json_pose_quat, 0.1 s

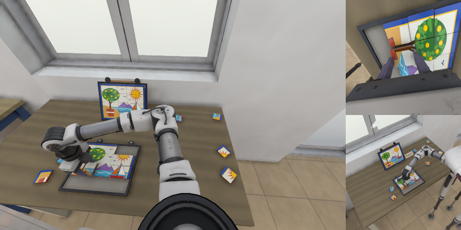R 392 459 44, 0 0 -100, 98 18 0, 54. Base. Camera 248 21 634, 68 18 -71, 26 -97 0
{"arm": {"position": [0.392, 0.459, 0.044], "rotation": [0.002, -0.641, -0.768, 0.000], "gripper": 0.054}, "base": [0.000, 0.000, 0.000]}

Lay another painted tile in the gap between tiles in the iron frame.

{"arm": {"position": [0.392, 0.460, 0.042], "rotation": [0.002, -0.640, -0.768, -0.003], "gripper": 0.045}}
